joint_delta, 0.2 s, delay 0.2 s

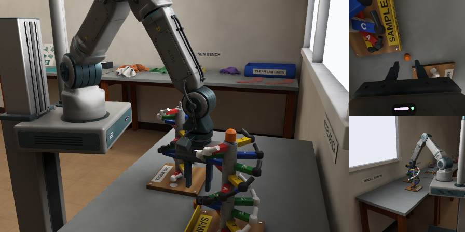R joints 42 43 12 110 -17 28 -92, 465 -259 850, 0 0 -100, -96 28 0, 43. Torso joints 563. Base. Camera 489 -999 1253, -11 95 -28, 99 11 -1

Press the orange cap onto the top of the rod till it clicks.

R499506498499499495503500 B500500500
